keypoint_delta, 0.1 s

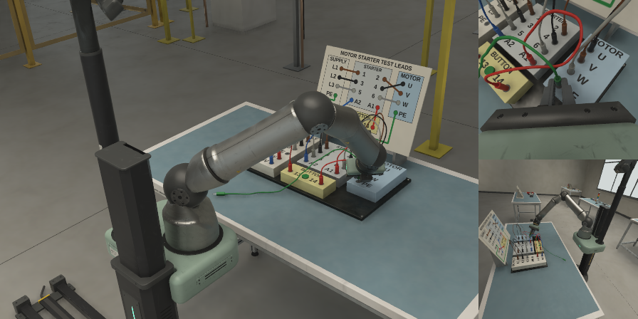R 317 964 1551, -1 71 70, 100 0 1, 12. Base. Camera 1888, -3 49 87, 100 7 0

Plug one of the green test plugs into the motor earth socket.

R499507500512500500488500499 B500500500
